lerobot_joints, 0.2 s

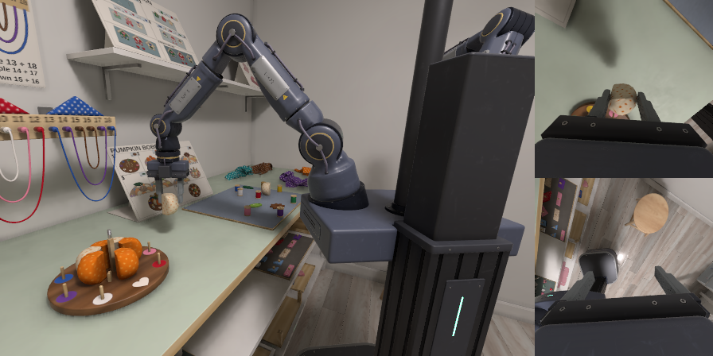R joints 9 7 -2 88 -20 82 -8, 408 -367 372, 0 0 -100, 0 -100 0, 110. L joints 66 23 -10 93 -2 44 -76, 181 634 130, 0 1 -100, -4 -100 -1, 48. Torso joints 576. Base. Camera -573 421 378, 97 -12 -23, -11 -99 3
{"right_j1.pos": 8.8, "right_j2.pos": 7.2, "right_j3.pos": -2.0, "right_j4.pos": 87.7, "right_j5.pos": -19.6, "right_j6.pos": 81.8, "right_j7.pos": -8.5, "right_grip.pos": 100, "left_j1.pos": 65.7, "left_j2.pos": 23.2, "left_j3.pos": -9.9, "left_j4.pos": 93.4, "left_j5.pos": -1.9, "left_j6.pos": 43.8, "left_j7.pos": -75.6, "left_grip.pos": 44, "t1.pos": 576.1, "forward.pos": 0.0, "left.pos": 0.0, "turn_left.pos": 0.0}

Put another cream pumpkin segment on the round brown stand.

{"right_j1.pos": 8.7, "right_j2.pos": 7.1, "right_j3.pos": -2.0, "right_j4.pos": 87.7, "right_j5.pos": -19.7, "right_j6.pos": 81.8, "right_j7.pos": -8.5, "right_grip.pos": 100, "left_j1.pos": 72.2, "left_j2.pos": 21.3, "left_j3.pos": -11.0, "left_j4.pos": 93.7, "left_j5.pos": 1.8, "left_j6.pos": 45.0, "left_j7.pos": -79.1, "left_grip.pos": 36, "t1.pos": 576.1, "forward.pos": 0.0, "left.pos": 0.0, "turn_left.pos": 0.0}
